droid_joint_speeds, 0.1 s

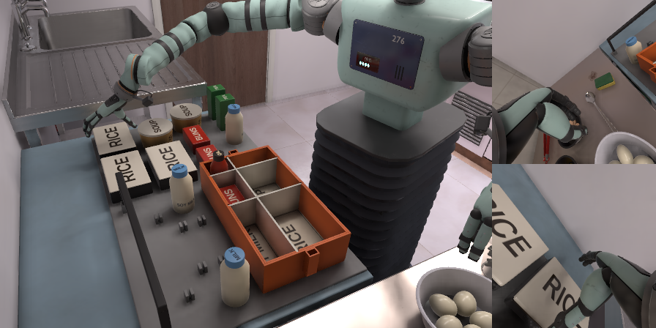R joints 64 69 -69 67 72 -51 54, 628 -485 85, 0 -14 -99, 97 -25 4, 81, tips 13 -25 94, 18 104 95, 3 104 96. L joints 85 109 -79 121 94 -60 62, 459 402 251, 0 0 -100, -100 -9 0, 19, tips 13 -23 105, 18 -55 105, 3 -56 105. Torso joints 251. Base. Camera 937 476 649, -52 -62 -59, -77 64 0

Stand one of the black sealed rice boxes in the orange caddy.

[0.00, 0.02, 0.00, 0.06, -0.02, -0.03, 0.06, 0.00, 0.000, 0.000, 0.000, 0.000, 0.000, 0.000, 0.000, 0.000, 0.000, 0.00, 0.00, 0.00, 0.00, 0.00, 0.00, 0.00, 0.76, 0.000, 0.000, 0.000, 0.000, 0.000, 0.000, 0.000, 0.000, 0.000, 0.000, 0.000, 0.000, 0.00]
